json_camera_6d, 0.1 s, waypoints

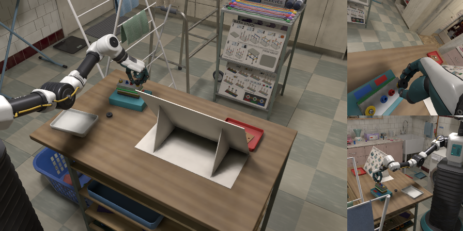R -162 -156 1511, 0 76 65, 99 -7 9, 20, tips 13 29 124, 24 63 125, 6 64 124, -10 41 57, -22 41 52. Base. Camera 993, -1 -76 -65
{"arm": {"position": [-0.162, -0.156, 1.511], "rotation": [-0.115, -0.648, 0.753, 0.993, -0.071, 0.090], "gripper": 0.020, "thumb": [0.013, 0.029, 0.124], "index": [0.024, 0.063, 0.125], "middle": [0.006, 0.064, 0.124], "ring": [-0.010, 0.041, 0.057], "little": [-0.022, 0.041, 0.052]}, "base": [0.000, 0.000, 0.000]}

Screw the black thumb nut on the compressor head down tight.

{"arm": {"position": [-0.163, -0.156, 1.511], "rotation": [-0.043, -0.647, 0.761, 0.999, -0.032, 0.030], "gripper": 0.025, "thumb": [0.014, 0.026, 0.124], "index": [0.024, 0.066, 0.125], "middle": [0.006, 0.068, 0.124], "ring": [-0.010, 0.040, 0.058], "little": [-0.022, 0.040, 0.052]}, "base": [0.000, 0.000, 0.000]}
